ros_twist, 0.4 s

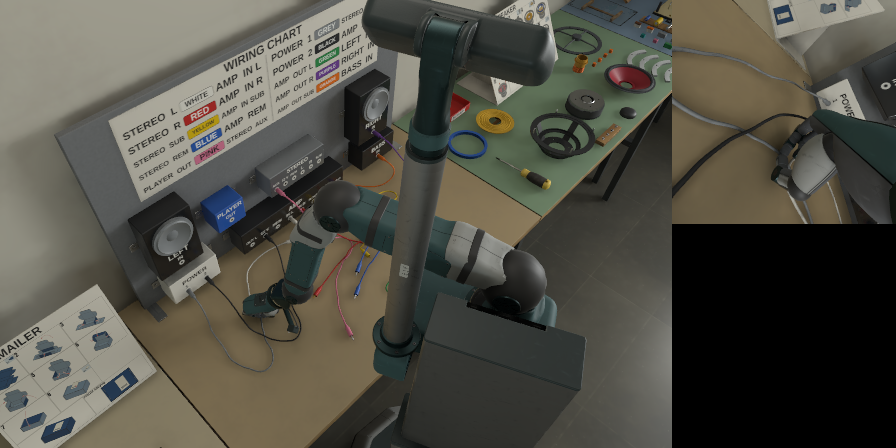R 80 565 -2, 25 8 -97, -29 96 0, 0, tips 18 39 107, 19 53 108, 6 44 72. Base. Camera -579 94 1326, 60 23 -77, 36 -93 0

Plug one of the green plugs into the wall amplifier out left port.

twist: {linear: {x: -0.010, y: -0.002, z: 0.032}, angular: {x: 0.00, y: 0.00, z: 0.00}}
gripper: {position: 0.000}
thumb: {thumb_x: 0.000, thumb_y: 0.000, thumb_z: 0.000}
index: {index_x: 0.000, index_y: -0.002, index_z: 0.001}
middle: {middle_x: -0.001, middle_y: 0.001, middle_z: -0.009}
cmd_vel: {linear: {x: 0.000, y: 0.000}, angular: {z: 0.000}}
